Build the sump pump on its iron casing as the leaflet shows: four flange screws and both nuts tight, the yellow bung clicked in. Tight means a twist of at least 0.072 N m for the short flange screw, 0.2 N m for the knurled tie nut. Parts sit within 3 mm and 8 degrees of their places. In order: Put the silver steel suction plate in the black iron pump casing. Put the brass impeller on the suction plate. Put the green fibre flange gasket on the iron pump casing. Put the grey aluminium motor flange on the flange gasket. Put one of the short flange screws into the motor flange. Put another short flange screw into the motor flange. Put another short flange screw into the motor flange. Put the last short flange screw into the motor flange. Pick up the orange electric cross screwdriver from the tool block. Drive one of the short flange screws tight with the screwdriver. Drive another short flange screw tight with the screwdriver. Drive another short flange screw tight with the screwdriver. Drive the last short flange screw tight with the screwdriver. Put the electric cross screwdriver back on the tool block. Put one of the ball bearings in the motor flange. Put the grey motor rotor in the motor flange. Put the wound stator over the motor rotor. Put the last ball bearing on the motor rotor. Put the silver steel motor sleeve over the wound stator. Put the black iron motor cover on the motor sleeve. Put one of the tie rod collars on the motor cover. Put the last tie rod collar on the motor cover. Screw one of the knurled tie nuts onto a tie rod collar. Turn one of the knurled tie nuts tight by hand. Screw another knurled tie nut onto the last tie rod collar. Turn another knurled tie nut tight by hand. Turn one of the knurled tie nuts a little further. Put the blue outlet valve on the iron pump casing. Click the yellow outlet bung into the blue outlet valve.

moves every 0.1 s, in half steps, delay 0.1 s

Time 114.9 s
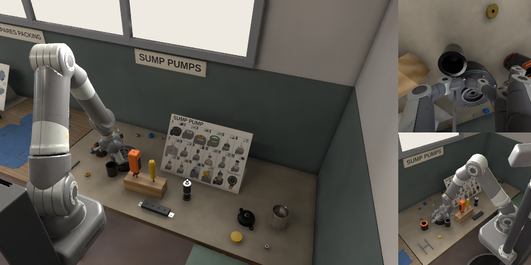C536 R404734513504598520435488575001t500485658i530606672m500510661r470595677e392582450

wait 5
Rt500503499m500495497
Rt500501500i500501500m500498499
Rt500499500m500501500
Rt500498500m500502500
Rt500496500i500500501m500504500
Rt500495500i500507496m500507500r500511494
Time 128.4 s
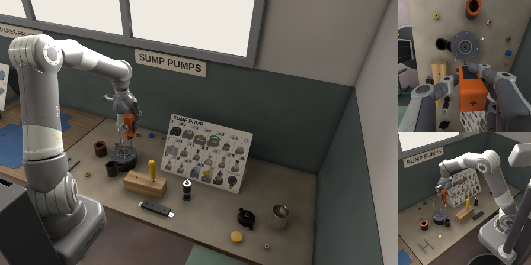C536 R422688520502600506530493595035t500478674i530515676m500536679r470514676e390571434

R500508498502500500500
R500508500
R500508500
R500510500
R500510500
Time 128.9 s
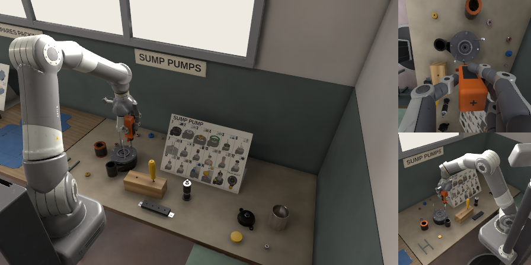C536 R422691519502600507530493595035t500478674i530515676m500536679r470514676e390572435

R500508500
R498506500
R498506500
R500506498
R500504498
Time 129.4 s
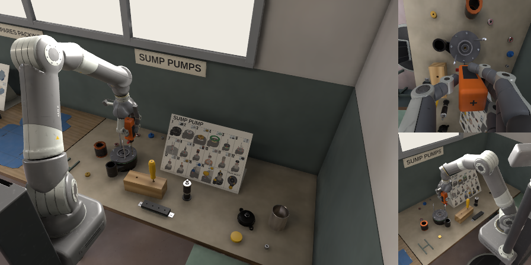C536 R422694520502600507530493595035t500478674i530515676m500536679r470514676e390573437

R500502500
hold
R500498500
hold
Rm500461483r500501500
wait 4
R500502500
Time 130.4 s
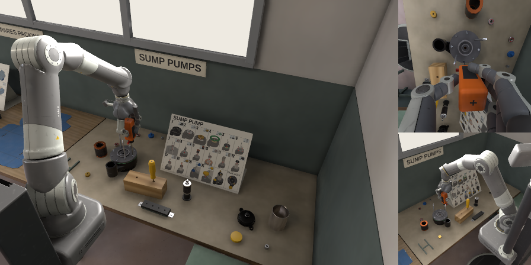C536 R422694519502600507530493595035t500478674i530515676m500536679r470515676e390573437

R500508500
R500512500
R500514500
R500514498t500524490i500499500m500460484
hold
hold
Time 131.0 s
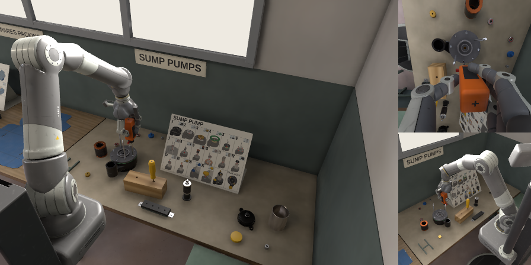C536 R422694520502600508530492595035t500479673i530515676m500537678r470515676e390573437

R500514500
hold
hold
hold
hold
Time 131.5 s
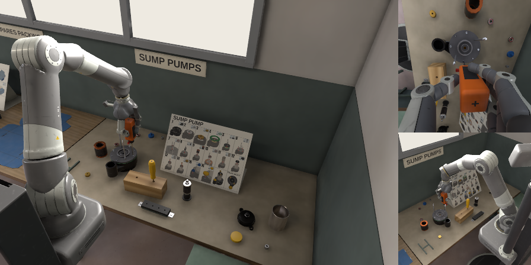C536 R422695520502600508530492595035t500479673i530515676m500537678r470515676e390573437

R498514498
hold
hold
hold
hold
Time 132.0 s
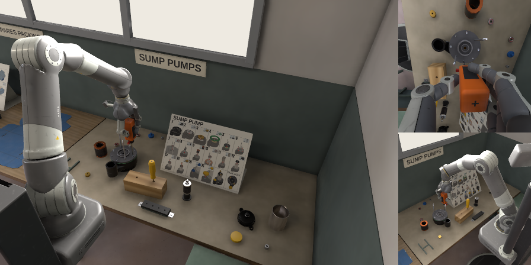C536 R422695520502600508530492595035t500479673i530515676m500537678r470515676e390573437

R500514498
hold
hold
R500514500
hold
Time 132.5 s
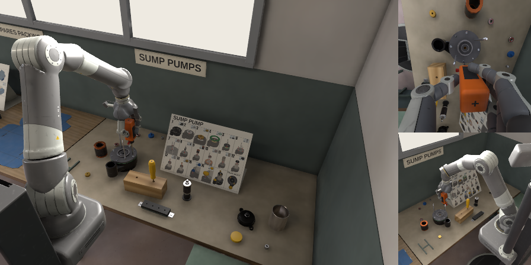C536 R422695520502600508530492595035t500479673i530515676m500537678r470515676e390573437

hold
R500514498
hold
hold
hold
